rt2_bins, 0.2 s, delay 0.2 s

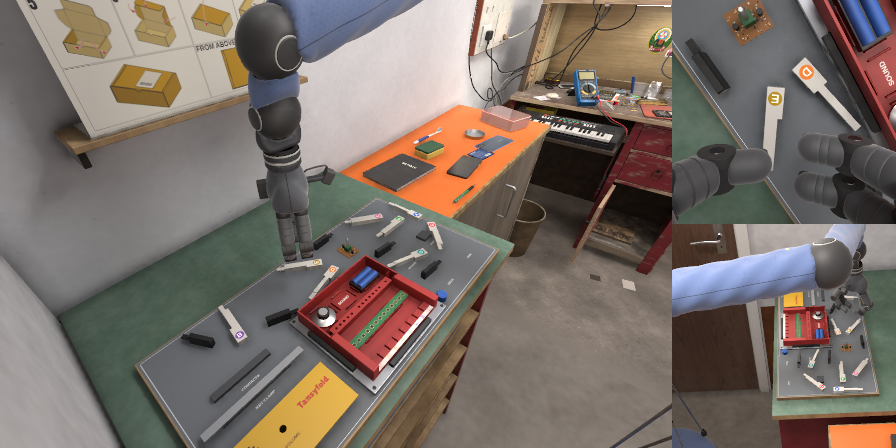R 866 -160 93, -1 0 -100, -48 87 0, 17, tips 0 -20 159, 15 19 160, -15 19 160. Camera 629 293 524, 25 -75 -60, -96 -29 -4

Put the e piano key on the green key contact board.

0 131 126 116 129 127 125 227 128 128 128 128 128 128 128 128 128
